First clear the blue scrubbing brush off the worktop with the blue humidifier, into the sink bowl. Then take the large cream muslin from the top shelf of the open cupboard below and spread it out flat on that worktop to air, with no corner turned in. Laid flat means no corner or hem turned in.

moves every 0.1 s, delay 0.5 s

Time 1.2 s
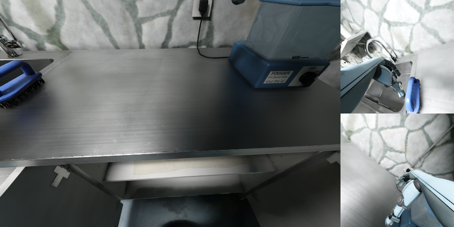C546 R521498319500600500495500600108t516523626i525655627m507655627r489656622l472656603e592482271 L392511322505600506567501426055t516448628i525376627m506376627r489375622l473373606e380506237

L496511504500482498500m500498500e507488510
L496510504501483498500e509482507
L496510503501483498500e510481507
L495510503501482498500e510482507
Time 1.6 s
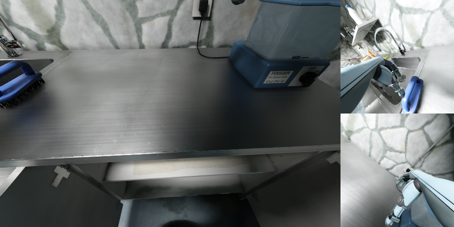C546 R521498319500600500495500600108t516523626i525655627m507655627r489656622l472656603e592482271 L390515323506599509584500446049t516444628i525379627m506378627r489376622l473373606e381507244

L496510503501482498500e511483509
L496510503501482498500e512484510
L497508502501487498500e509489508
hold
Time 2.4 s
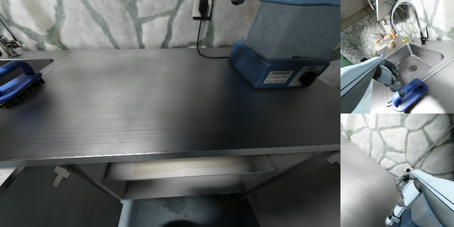C546 R521498319500600500495500600108t516523626i525655627m507655627r489656622l472656603e592482271 L387524327507599516600494497051t516444628i525377627m506377627r489376622l473373606e389496253

L500518499t500496500i500503500
L499525498499501500500t500499500i500501500m500501500
L499526498t500501500
L500518498500501500500
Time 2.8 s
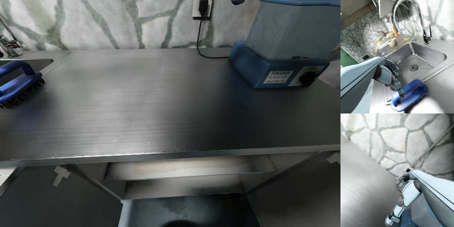C546 R521498319500600500495500600108t516523626i525655627m507655627r489656622l472656603e592482271 L386525327507598516600493500051t516444628i525377627m506377627r489376622l473373606e390495254

L500508499
hold
hold
Lt500499500i500501500m500501500r500501500l500501500
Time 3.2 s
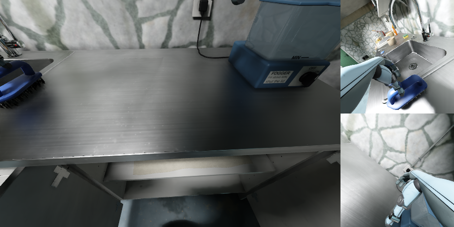C546 R521498319500600500495500600108t516523626i525655627m507655627r489656622l472656603e592482271 L386533327507599516600493499047t516442628i525379627m506378627r489378622l473375606e389497253

Lt500495499i500505500m500505500r500505500l500505500
hold
Lt500501500i500505500m500505500r500505500l500505500
Lt500504500i500505500m500505500r500505500l500505500
Li500505500m500505500r500505500l500505500
Li500505500m500505500r500505500l500505500
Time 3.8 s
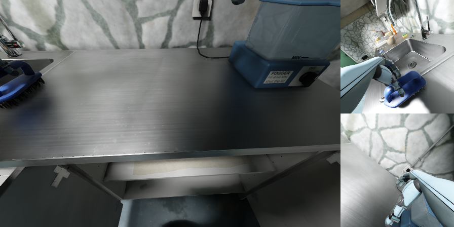C546 R521498319500600500495500600108t516523626i525655627m507655627r489656622l472656603e592482271 L386537327507599516600493498048t516443628i525379627m506378627r489378622l473375606e387499252

Lt500501500i500505500m500505500r500505500l500505500
Li500505500m500505500r500505500l500505500
Li500505500m500505500r500505500l500505500
Li500505500m500505500r500505500l500505500
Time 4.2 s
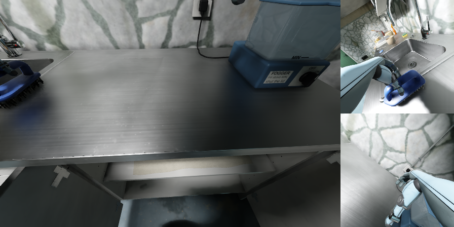C546 R521498319500600500495500600108t516523626i525655627m507655627r489656622l472656603e592482271 L386537327507599516600493498040t516441627i525385627m506384627r489384622l473382606e387499252

Li500505500m500505500r500505500l500505500
Li500505500m500505500r500505500l500505500
Li500501500m500505500r500505500l500505500
Li500499500m500505500r500505500l500505500
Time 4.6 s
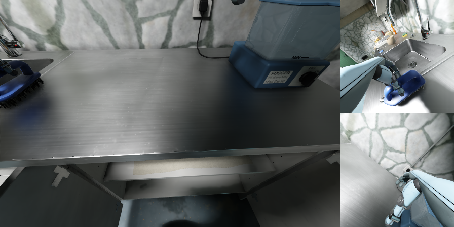C546 R521498319500600500495500600108t516523626i525655627m507655627r489656622l472656603e592482271 L386537327507599516600493498034t516442627i525392627m506391627r489391622l473388606e387499252

Lt500504499m500505500r500505500l500505500
Lm500505500r500505500l500505500
Lt500503500i500501500m500501500l500502500
Lt500487500i500502499
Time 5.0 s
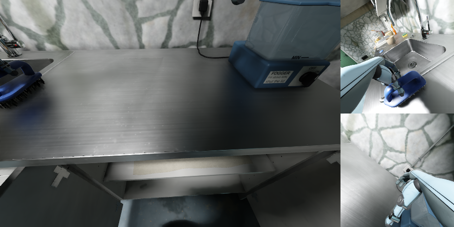C546 R521498319500600500495500600108t516523626i525655627m507655627r489656622l472656603e592482271 L386537327507599516600493498028t516442627i525397628m506397627r489397623l472395606e387499252

Lt500479497i500504499m500500499l500501500
Lt501480496i499504499m500501499l500501500
Li499504499m500503498r500502499
hold
